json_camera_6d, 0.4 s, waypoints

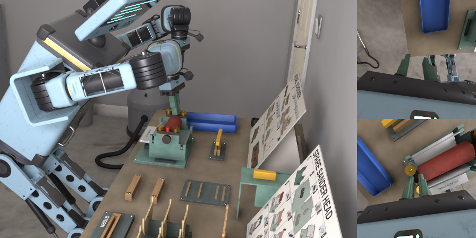R -8 -30 1719, 15 94 30, -43 33 -84, 12. L -2 -210 1932, -4 92 38, -46 32 -83, 32. Base. Camera 752, 4 -92 -38
{"right": {"position": [-0.008, -0.030, 1.719], "rotation": [0.891, -0.002, -0.454, -0.428, 0.333, -0.840], "gripper": 0.012}, "left": {"position": [-0.002, -0.210, 1.932], "rotation": [0.885, 0.210, -0.415, -0.463, 0.320, -0.827], "gripper": 0.032}, "base": [0.000, 0.000, 0.000]}

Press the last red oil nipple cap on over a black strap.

{"right": {"position": [-0.008, -0.025, 1.722], "rotation": [0.891, -0.002, -0.454, -0.428, 0.332, -0.841], "gripper": 0.000}, "left": {"position": [-0.002, -0.210, 1.933], "rotation": [0.885, 0.209, -0.415, -0.463, 0.320, -0.827], "gripper": 0.032}, "base": [0.000, 0.000, 0.000]}
